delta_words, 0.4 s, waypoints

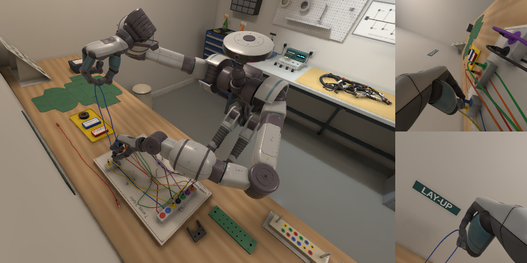R -301 317 540, -30 90 -31, -61 -43 -66, 0, tips 24 50 134, 28 65 135, 9 56 78. L -314 695 541, -59 75 -29, 70 29 -66, 0, tips 18 -50 153, 26 -70 156, 9 -56 79. Base. Camera 777, 7 67 74, 99 -11 0

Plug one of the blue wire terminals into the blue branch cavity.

R left 1 down 1 near 2 tipaway 0t504522485i504481486m500500500 L down 9 near 3 tipright 1t505485495i502521492m500500500
